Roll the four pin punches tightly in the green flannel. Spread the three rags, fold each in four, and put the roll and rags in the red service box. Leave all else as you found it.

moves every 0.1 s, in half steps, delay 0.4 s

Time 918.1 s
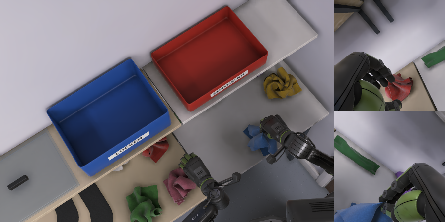C567 R552935402485596523447472580000t514538625i523548625m505549625r487547621l472549609e631940355 L484938374475588539547547425031t515477624i521430625m504430625r487429622l472428609e456910279

hold
hold
hold
hold
hold
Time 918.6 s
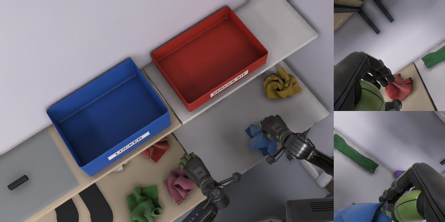C567 R552935402486596524448472581000t514538625i523548625m505549625r487547621l472549609e631940355 L484938374475588539547547425031t515477624i521430625m504430625r487429622l472428609e456910279

R500498500
R492498507497500498500
R482498515495500497500
R474498527491500495500
R467498534488500493500
R462498539488498493500
R462498539488498493500
R466502536486500492500
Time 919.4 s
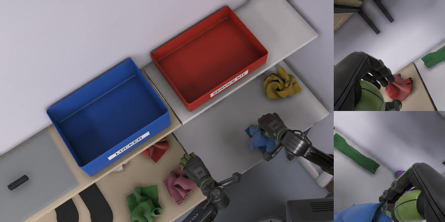C567 R550935405487597521448476582000t514538625i523548625m505549625r487547621l472549609e628940357 L484938374475588539547547425031t515477624i521430625m504430625r487429622l472428609e456910279

R467506534486500492500
R471512532488500493500
R475518528490500494500
R483526518493500496500
R489530512497500498500
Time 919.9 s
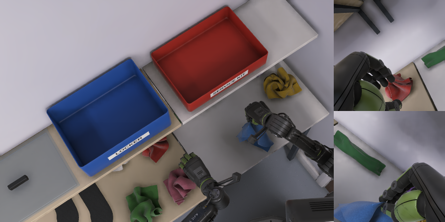C567 R540936415495600508446491583000t514538625i523548625m505549625r487547621l472549609e614936368 L484938374475588539547547425031t515477624i521430625m504430625r487429622l472428609e456910279

R497534505498502499500
R502534501
R501534498500500500500
R500536500
R500536500
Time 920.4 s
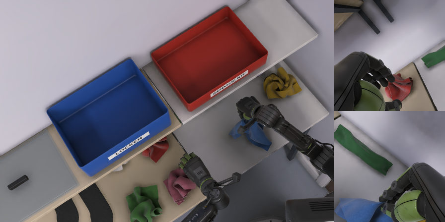C567 R534943421500600500445500584000t514538625i523548625m505549625r487547621l472549609e606933371 L484938374475588539547547425031t515477624i521430625m504430625r487429622l472428609e456910279

R501534498
R503528499
R503520499
R501508498
hold
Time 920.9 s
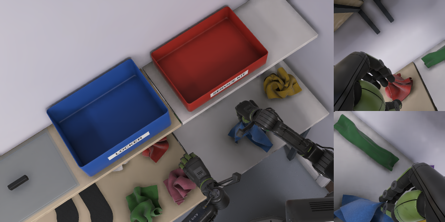C567 R534953421500600500446500584000t514538625i523548625m505549625r487547621l472549609e608935368 L484938374475588539547547425031t515477624i521430625m504430625r487429622l472428609e456910279

R501498498
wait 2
R500504500500498500500
R499512502500494500500
R495520504500490500500
R494526506500488500500
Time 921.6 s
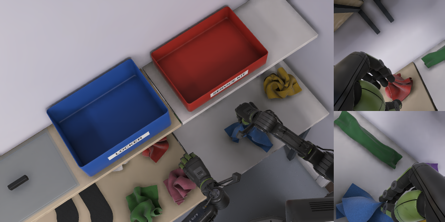C567 R534957421500600500446500584000t514538625i523548625m505549625r487547621l472549609e610937366 L484938374475588539547547425031t515477624i521430625m504430625r487429622l472428609e456910279

R493528508502488501500
R494528506502488501500
R494528503500488500500
R494528503500486500500
R494528503500486500500
